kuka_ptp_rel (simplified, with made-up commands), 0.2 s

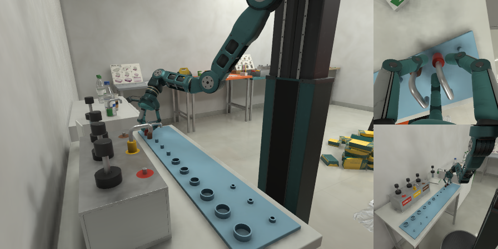R joints 56 27 72 46 -92 89, 431 -346 54, 17 -7 -98, -79 -60 -10, 35, tips 0 -24 153, 24 14 152, -24 14 152. Torso joints 698. Base. Camera 661 612 376, -40 -86 -31, -90 43 -4

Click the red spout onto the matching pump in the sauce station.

PTP_REL {A1 0.16, A2 0.48, A3 -3.65, A4 0.01, A5 2.09, A6 -2.41}
GRIP(18.8)
SET_thumb({thumb_x 0.0, thumb_y 1.0, thumb_z 0.0})
SET_index({index_x -5.7, index_y -3.1, index_z 0.1})
SET_middle({middle_x 4.3, middle_y -2.1, middle_z 0.1})
